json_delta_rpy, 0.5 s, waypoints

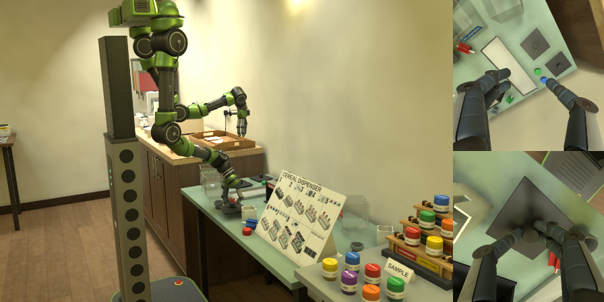R 361 -191 794, 0 0 -100, -60 80 0, 17, tips 0 -16 145, 12 17 146, -12 17 147. L 607 176 1070, 0 0 -100, 66 75 0, 57, tips 0 38 146, 12 -37 147, -12 -37 147. Base. Camera -428 -1952 1494, 39 89 -22, 91 -41 -4

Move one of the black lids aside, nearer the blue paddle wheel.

{"right": {"position": {"x": 1.1, "y": -1.9, "z": -22.8}, "rotation": {"roll": 1.7, "pitch": 0.4, "yaw": 0.0}, "grip": 0.01, "thumb": {"thumb_x": 0.0, "thumb_y": 13.8, "thumb_z": -5.8}, "index": {"index_x": 0.0, "index_y": -11.7, "index_z": -4.0}, "middle": {"middle_x": 0.0, "middle_y": -13.8, "middle_z": -4.9}}, "left": {"position": {"x": 0.4, "y": 0.0, "z": -0.1}, "grip": 0.46, "thumb": {"thumb_x": 0.0, "thumb_y": -0.2, "thumb_z": 0.5}, "index": {"index_x": 0.0, "index_y": -0.3, "index_z": 0.3}, "middle": {"middle_x": 0.0, "middle_y": -0.3, "middle_z": 0.3}}, "base": {"forward": -0.1, "left": 0.0, "turn_left": 0.0}}
